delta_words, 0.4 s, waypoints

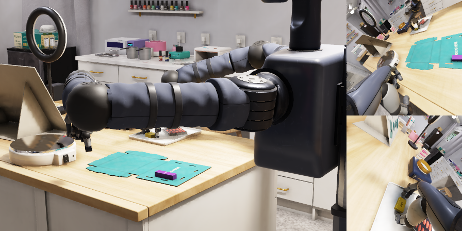R -85 515 1944, 0 100 0, -61 0 79, 51, tips 15 14 124, 24 80 125, 7 80 125, -10 40 66, -22 39 60. L -233 430 1448, 0 100 0, 21 0 -98, 27, tips 16 -18 106, 16 -76 107, 6 -44 74, -10 -40 66, -22 -39 60. Base. Camera 538, 0 23 97, 100 2 0

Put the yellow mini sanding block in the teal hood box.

R down 3 close 6t500504500i500496500m500496500r500500500l500500500 L right 0 close 1t500500500i500500500m500500500r500500500l500500500 B500500500
